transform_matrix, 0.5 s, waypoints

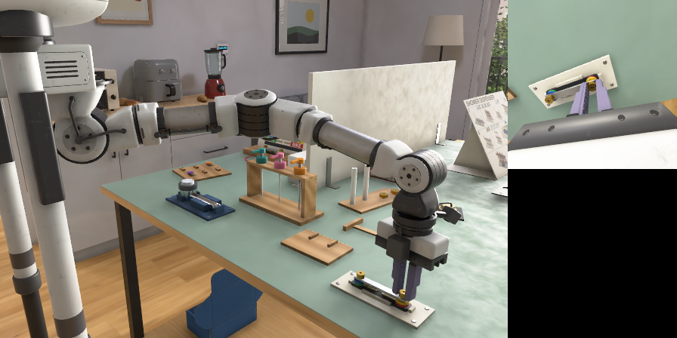R 567 -554 891, 0 1 -100, -14 -99 -1, 15. Base. Camera -53 -832 1317, 65 70 -30, 73 -68 -1
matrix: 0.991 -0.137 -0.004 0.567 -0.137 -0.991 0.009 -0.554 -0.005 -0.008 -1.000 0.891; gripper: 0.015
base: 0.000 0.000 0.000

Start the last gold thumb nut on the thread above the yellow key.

matrix: 0.223 -0.975 -0.009 0.567 -0.975 -0.223 0.009 -0.554 -0.011 0.007 -1.000 0.890; gripper: 0.000
